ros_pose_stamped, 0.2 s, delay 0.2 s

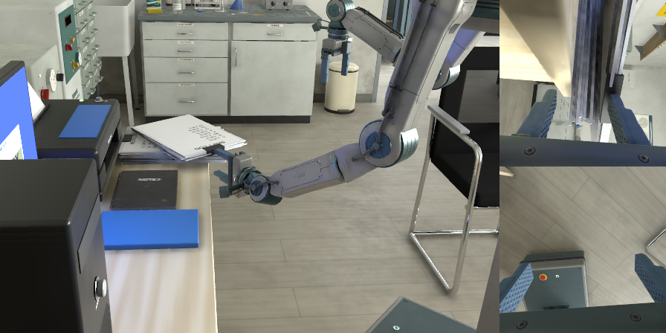R 599 -240 180, 0 0 -100, 0 -100 0, 110. L 648 260 14, 98 -21 0, 0 0 100, 55. Camera -312 1298 630, 58 -71 -41, -77 -64 3
right_pose: {position: {x: 0.5995, y: -0.2400, z: 0.1805}, orientation: {x: 1.000, y: 0.000, z: -0.001, w: 0.001}}
right_gripper: {position: 0.1100}
left_pose: {position: {x: 0.6476, y: 0.2603, z: 0.0138}, orientation: {x: 0.549, y: 0.444, z: 0.448, w: 0.548}}
left_gripper: {position: 0.0550}

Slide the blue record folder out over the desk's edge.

right_pose: {position: {x: 0.5995, y: -0.2397, z: 0.1805}, orientation: {x: 1.000, y: 0.000, z: 0.000, w: 0.000}}
left_pose: {position: {x: 0.6292, y: 0.2714, z: 0.0217}, orientation: {x: 0.532, y: 0.469, z: 0.466, w: 0.530}}
left_gripper: {position: 0.0549}
